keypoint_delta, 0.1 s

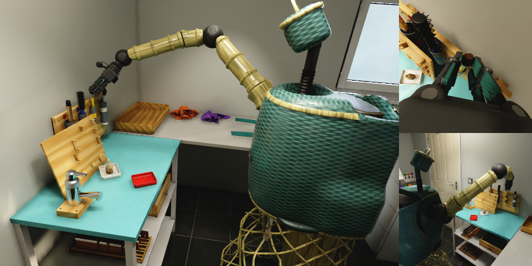R -535 367 1314, -64 74 -20, -31 -1 95, 24. Base. Camera 731, 3 40 91, 100 -7 0

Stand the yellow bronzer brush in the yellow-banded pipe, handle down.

R500526501492500522507501477 B500500500
